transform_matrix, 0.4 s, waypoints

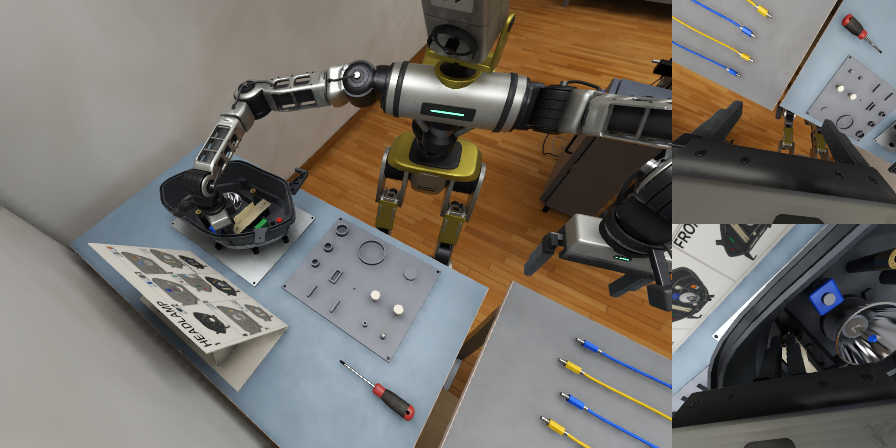R 405 -521 91, -1 0 -100, -68 -73 1, 8. L 459 240 366, 0 0 -100, 0 -100 0, 110. Base. Camera 763 -15 836, -52 -23 -82, -32 94 -7
right matrix: 0.732 -0.682 -0.007 0.405 -0.682 -0.732 -0.004 -0.521 -0.003 0.008 -1.000 0.091; gripper: 0.008
left matrix: 1.000 0.000 0.001 0.459 0.000 -1.000 0.000 0.240 0.001 0.000 -1.000 0.366; gripper: 0.110
base: 0.000 0.000 0.000

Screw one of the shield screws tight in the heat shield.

right matrix: 0.777 -0.629 -0.006 0.405 -0.629 -0.777 0.004 -0.521 -0.007 0.001 -1.000 0.089; gripper: 0.000
left matrix: 1.000 0.000 0.000 0.459 0.000 -1.000 0.000 0.239 0.000 0.000 -1.000 0.366
